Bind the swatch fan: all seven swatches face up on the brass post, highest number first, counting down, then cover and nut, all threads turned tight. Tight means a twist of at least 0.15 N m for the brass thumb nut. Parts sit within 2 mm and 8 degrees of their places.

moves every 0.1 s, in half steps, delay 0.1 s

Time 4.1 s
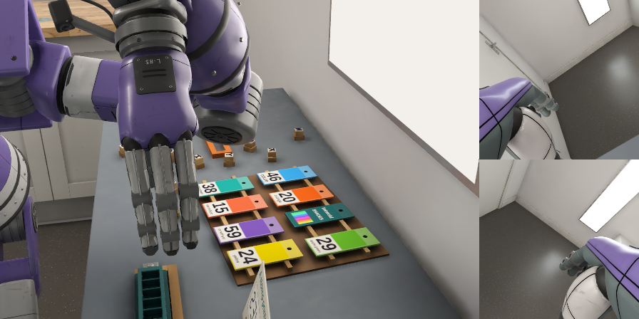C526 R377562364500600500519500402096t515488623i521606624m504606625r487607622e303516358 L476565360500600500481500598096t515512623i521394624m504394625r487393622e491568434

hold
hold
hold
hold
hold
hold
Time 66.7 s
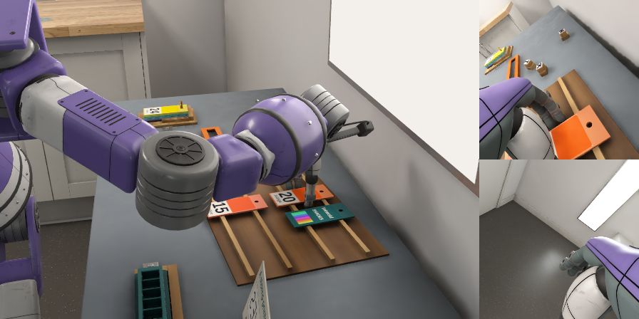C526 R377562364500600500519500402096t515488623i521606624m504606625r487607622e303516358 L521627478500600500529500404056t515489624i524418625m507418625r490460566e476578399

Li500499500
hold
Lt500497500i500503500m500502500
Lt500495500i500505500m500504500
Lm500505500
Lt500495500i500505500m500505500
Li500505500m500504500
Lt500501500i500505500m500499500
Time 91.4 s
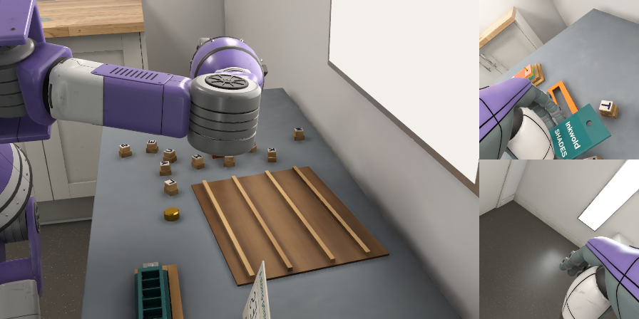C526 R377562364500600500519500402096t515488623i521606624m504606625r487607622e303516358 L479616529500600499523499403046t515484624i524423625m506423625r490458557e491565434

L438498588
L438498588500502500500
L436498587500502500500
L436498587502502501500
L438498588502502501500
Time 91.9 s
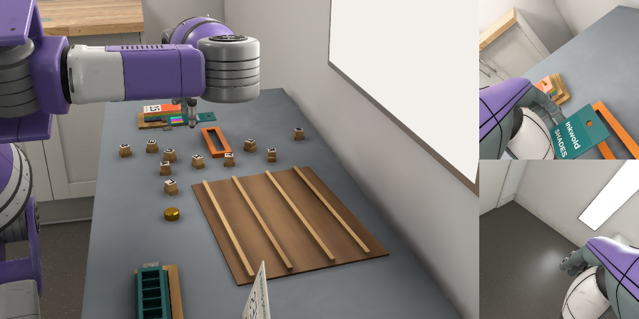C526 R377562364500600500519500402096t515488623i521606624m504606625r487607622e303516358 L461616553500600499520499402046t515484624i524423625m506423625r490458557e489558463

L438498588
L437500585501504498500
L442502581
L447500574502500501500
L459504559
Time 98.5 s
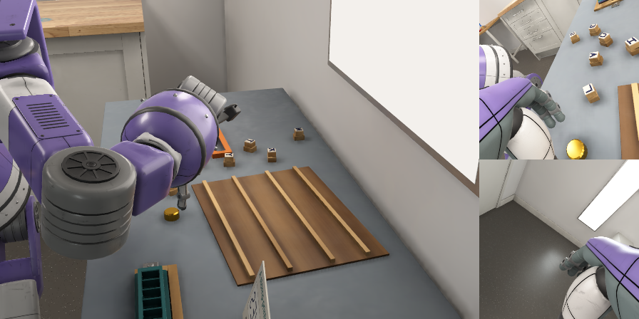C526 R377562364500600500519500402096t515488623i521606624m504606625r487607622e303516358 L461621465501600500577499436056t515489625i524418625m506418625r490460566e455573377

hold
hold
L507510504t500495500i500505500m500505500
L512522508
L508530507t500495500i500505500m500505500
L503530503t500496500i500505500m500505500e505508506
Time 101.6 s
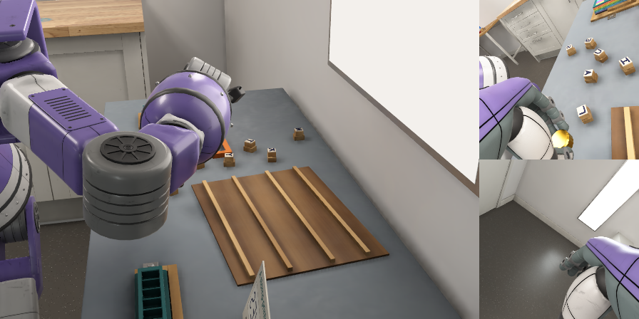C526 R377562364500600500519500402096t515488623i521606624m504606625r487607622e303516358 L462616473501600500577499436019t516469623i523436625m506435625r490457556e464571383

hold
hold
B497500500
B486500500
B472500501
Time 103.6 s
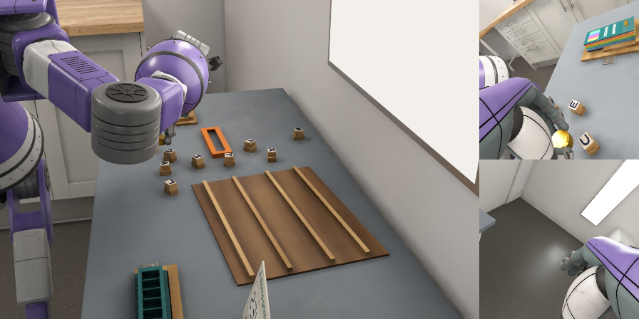C526 R369562410500600500519500402096t515488623i521606624m504606625r487607622e295516404 L452616520500600500578500437019t516469623i523436625m506435625r490457556e456571430

Lt500485495
hold
hold
L514498508
L528498517500498500500
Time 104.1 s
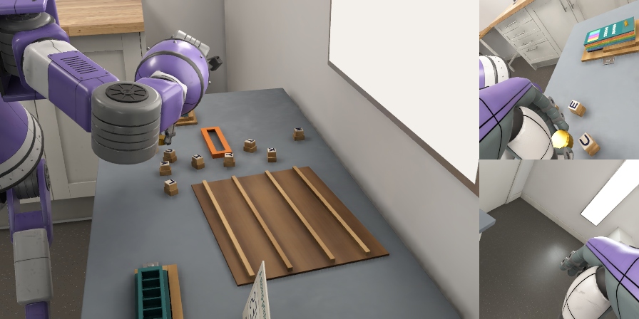C526 R369562410500600500519500402096t515488623i521606624m504606625r487607622e295516404 L452616520500600500578500437019t516469623i523436625m506435625r490457556e456571430

L538498526500490500500
L543498532500478500500
L532498541500464500500
L515498548500454500500
L498496556500452500500
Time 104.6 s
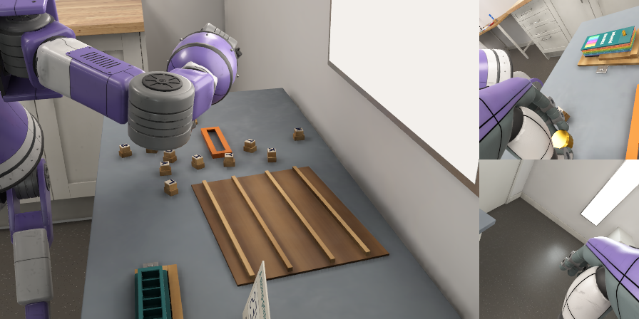C526 R369562410500600500519500402096t515488623i521606624m504606625r487607622e295516404 L462615531500600500591500459019t516470623i523436625m506435625r490457556e469571446

L489496559501452498500
L487498559501452498500
L486498561500452500500
L490496562500452500500
L492496560500450500500
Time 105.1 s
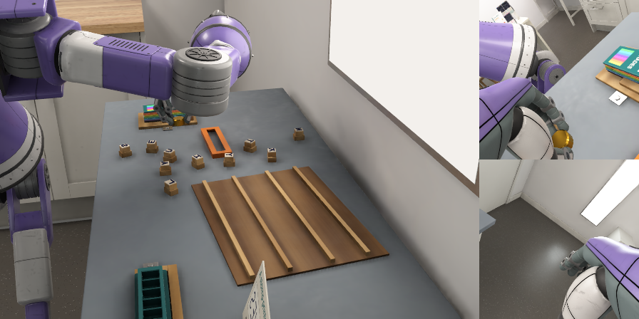C526 R369562410500600500519500402096t515488623i521606624m504606625r487607622e295516404 L459614547500600500600500505019t516470623i523436625m506435625r490457556e481568473

L494496561500452500500
L496498561501452498500
L499498560501452498500
L502496563500450500500
L504496564500450500500
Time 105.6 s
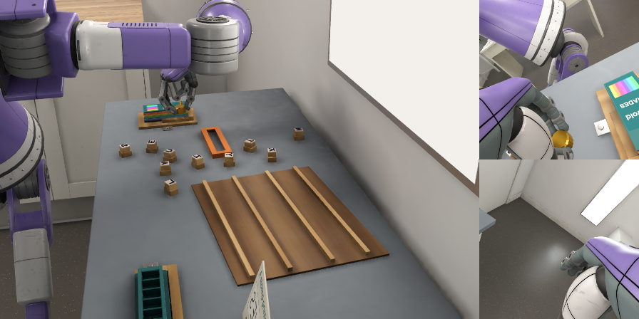C526 R369562410500600500519500402096t515488623i521606624m504606625r487607622e295516404 L458613565500600500586500550019t515470623i523436625m506435625r490457556e482560502

L503498559501454498500
L504498557501456498500
L504498556500462500500
L505502552500478500500
L503506545
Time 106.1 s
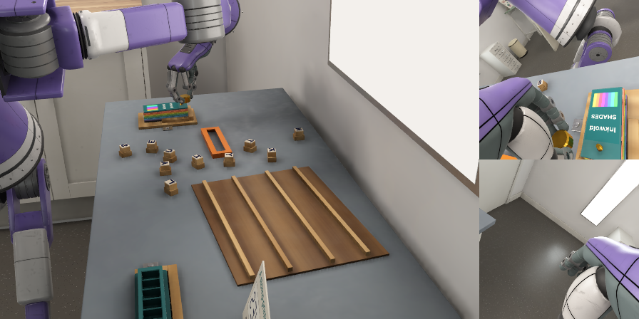C526 R369562410500600500519500402096t515488623i521606624m504606625r487607622e295516404 L459613580500600499563501577019t515470623i523436625m506435625r490457556e473554527

L503504526502500499500
L502500509
hold
hold
L491502508
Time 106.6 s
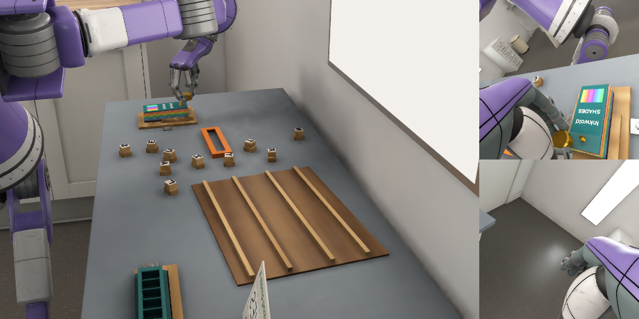C526 R369562410500600500519500402096t515488623i521606624m504606625r487607622e295516404 L460614583500600500563500578019t515470623i523436625m506435625r490457556e471554530

L483504516
L481506515
L484506512
L491506508
L497508503
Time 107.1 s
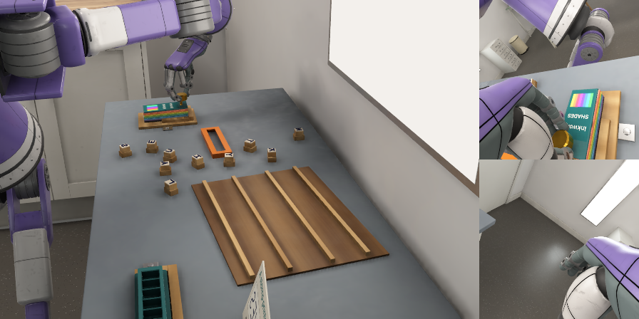C526 R369562410500600500519500402096t515488623i521606624m504606625r487607622e295516404 L456615587500600500563500577019t515470623i523436625m506435625r490457556e468554533

L500508500
L500506500
hold
hold
hold
L502500499
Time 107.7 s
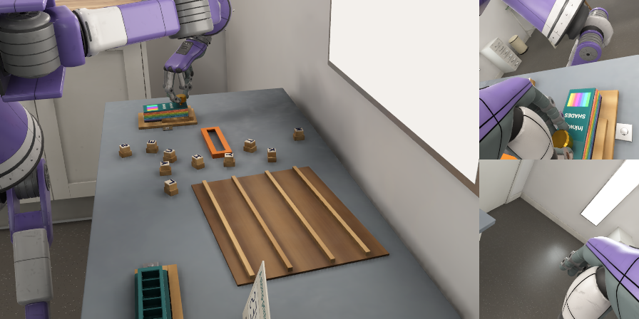C526 R369562410500600500519500402096t515488623i521606624m504606625r487607622e295516404 L455616587500600500563500577019t515469623i523436625m506435625r490457556e468555534

L503498497
L501498498
L498500499
L498500501
L499500504
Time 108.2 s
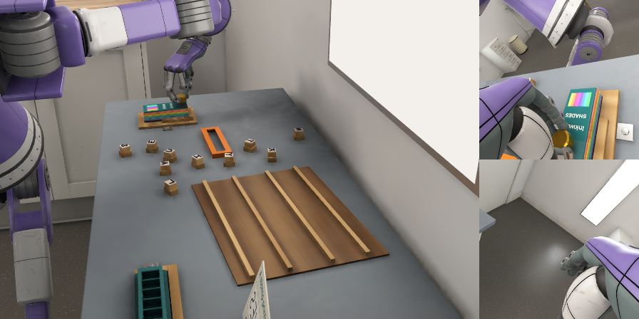C526 R369562410500600500519500402096t515488623i521606624m504606625r487607622e295516404 L455616587500600500563499577019t515470623i523436625m506435625r490457556e469555533

L501500504
L504500501
L504502499
L503502497
L501502498
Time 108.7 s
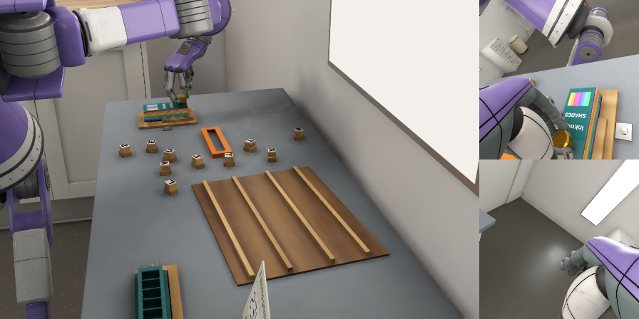C526 R369562410500600500519500402096t515488623i521606624m504606625r487607622e295516404 L456616587500600500563500578019t515469623i523436625m506435625r490457556e468555534

L500504500
hold
hold
hold
hold
L498502499t501485496i499509497m500510496
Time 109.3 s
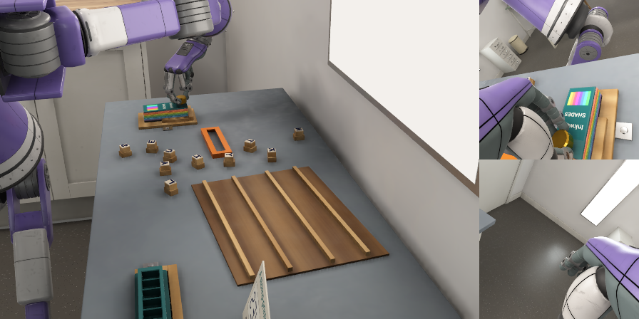C526 R369562410500600500519500402096t515488623i521606624m504606625r487607622e295516404 L455617587500600500563500577019t515469623i523436625m506435625r490457556e468555534

hold
L498500499
L498500499
L496500499
hold
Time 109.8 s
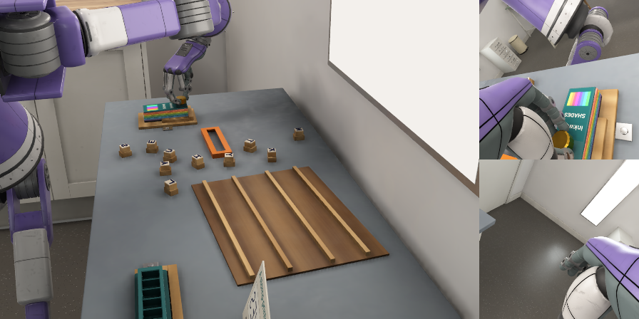C526 R369562410500600500519500402096t515488623i521606624m504606625r487607622e295516404 L455617587500600500563500577019t515471624i524437625m506436624r490457556e469555533

hold
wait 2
L499500502500502500500
L500500500500514500500
L502500501500532500500
L502500499500552500500
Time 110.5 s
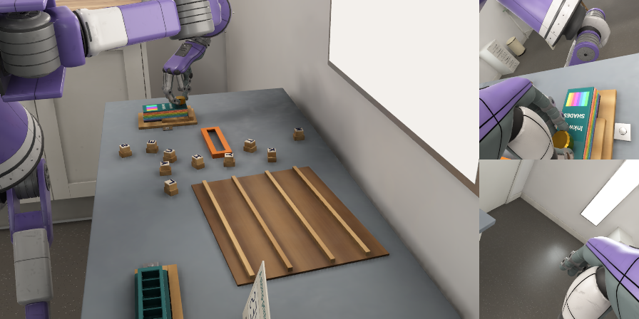C526 R369562410500600500519500402096t515488623i521606624m504606625r487607622e295516404 L455617587500600500567499574019t515471624i524437625m506436624r490457556e469555533

L502500499499568502500
L502500499499586502500
L502500499500598500500
L502498499502602501500
L502498499502604501500
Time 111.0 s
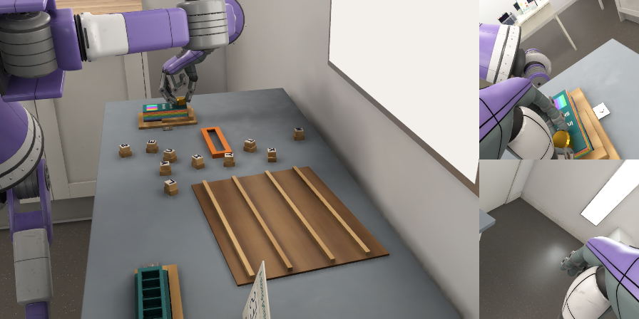C526 R369562410500600500519500402096t515488623i521606624m504606625r487607622e295516404 L455618586501600499600499505019t516470624i524437625m506436624r490457556e480558510

L502500499502606501500
L502500499502604501500
L502500499502594501500
L501498498500586500500
L501500498500580500500
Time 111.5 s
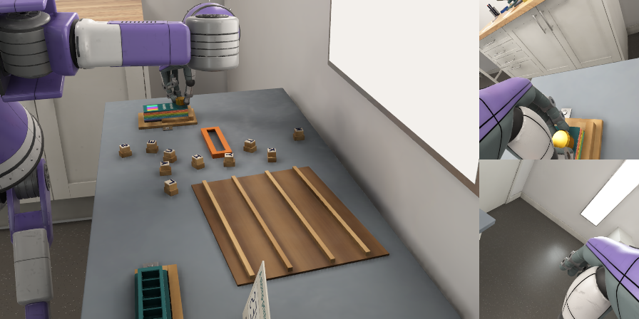C526 R369562410500600500519500402096t515488623i521606624m504606625r487607622e295516404 L456618586500600499563499422019t516470624i524437625m506436624r490457556e483560493

L501500498500580500500
L499500498500580500500
L498500499502586501500
L500500500502588501500
L498500499500594500500
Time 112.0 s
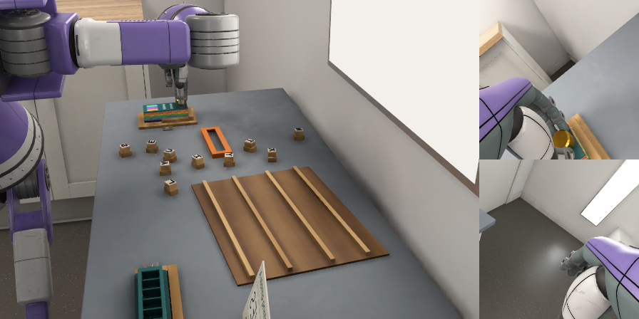C526 R369562410500600500519500402096t515488623i521606624m504606625r487607622e295516404 L455618586500600500490500400019t516470624i524437625m506436624r490457556e482559498

L498500499498600499500
L498500499498604499500
L500500500498606499500
L498500499499606498500
L498500499499604498500t500483495m500507497e455488587
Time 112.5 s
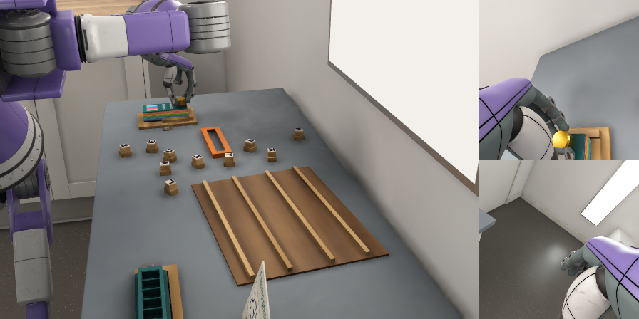C526 R369562410500600500519500402096t515488623i521606624m504606625r487607622e295516404 L455618586499600501413499450019t516470624i524437625m506436624r490457556e475557523

L498500499498602499500
L500498500498594499500
L498500499498574499500
L498500499498552499500
L500498500500530500500
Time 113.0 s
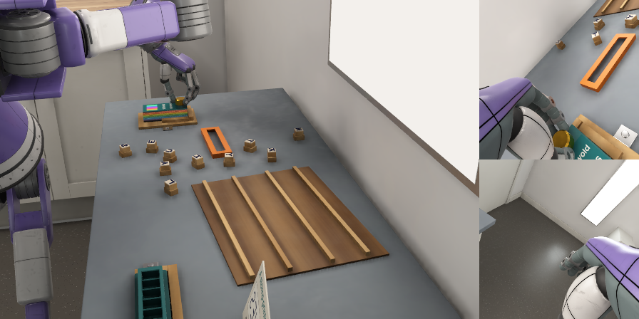C526 R369562410500600500519500402096t515488623i521606624m504606625r487607622e295516404 L455618586500600500405500531019t516470624i524437625m506436624r490457556e466556536

L500500500500512500500
hold
hold
L500500500500484500500t500487496i499506498m500506497
L500500500500466500500t500496499i500502499m500502499
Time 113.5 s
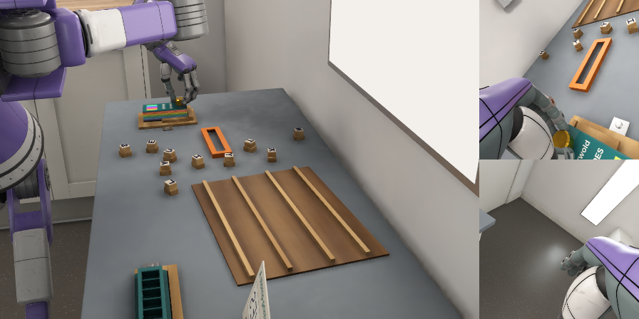C526 R369562410500600500519500402096t515488623i521606624m504606625r487607622e295516404 L455618586500600500408500538019t516470624i524437625m506436624r490457556e466556536

L500498500500448500500t500501500i500499500m500499500
L500498500500432500500t501501500i500499500
L501500498500416500500t501501500i500498500m500499500
L501500498500404500500t501502500i500497500m500498500
L501500498500396500500t500503500
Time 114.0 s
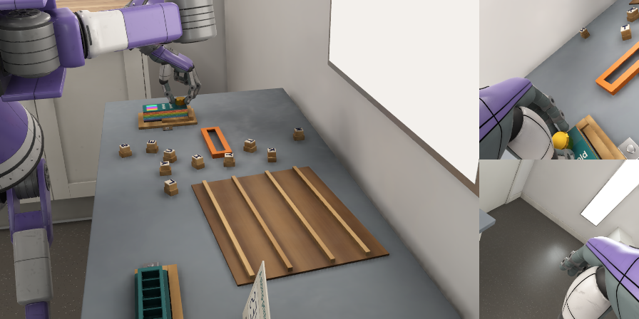C526 R369562410500600500519500402096t515488623i521606624m504606625r487607622e295516404 L455618586500600499403500476024t516472624i524435625m507433625r490457556e474557525

L502498501502396501500t500502500
L502498501502396501500
L502500499500398500500
L502500499499400502500t500501500i500499500r500502504
L502500501499404502500
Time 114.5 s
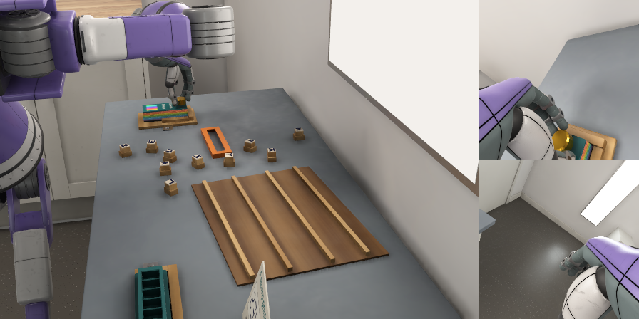C526 R369562410500600500519500402096t515488623i521606624m504606625r487607622e295516404 L455618586501600499466500406028t516474624i524432625m507431625r490457556e482559501

L502500501499410502500
L504500501499416502500
L504500501501420502500
L504498501501422502500
L501498502500420500500
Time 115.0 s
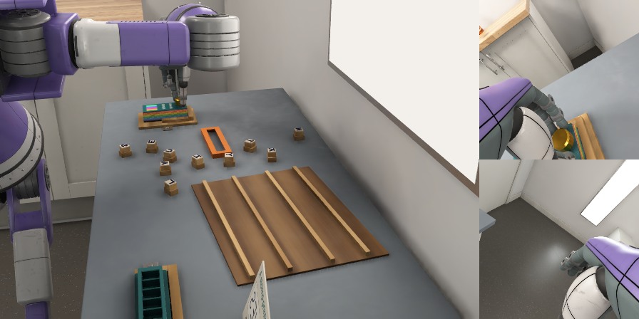C526 R369562410500600500519500402096t515488623i521606624m504606625r487607622e295516404 L455618586500600499546499411029t516475624i524431625m507431625r490459560e483560492

L499500502500416500500
L499500502500408500500
L499500502500400500500r500500503
L499498502499398502500t499500500
L499498502499394502500
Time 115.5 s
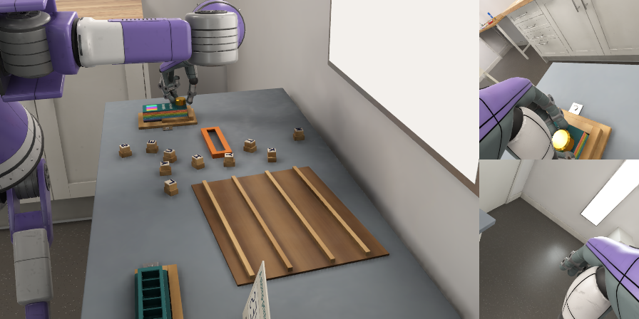C526 R369562410500600500519500402096t515488623i521606624m504606625r487607622e295516404 L456617586501600500597499477029t516475624i524431625m507431625r490459561e481558507

L499500502500396500500m500499500r500500502
L498502501501400498500r500500502
L498502501501408498500i500499500r500500502
L500502500499424498500r500500502e461488568
L500500500499448498500
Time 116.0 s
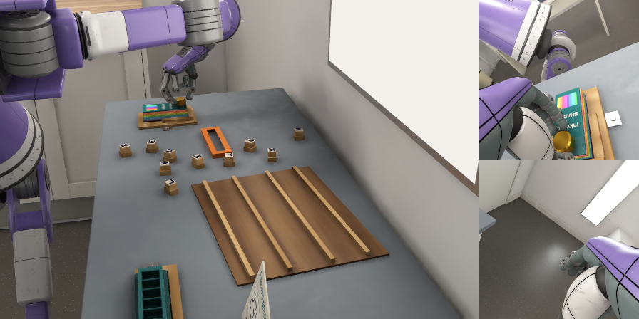C526 R369562410500600500519500402096t515488623i521606624m504606625r487607622e295516404 L455617586499600501578500563030t515475624i524431625m507431625r490459564e471556530

L500500500499468498500
hold
hold
L500500500500500500500
hold
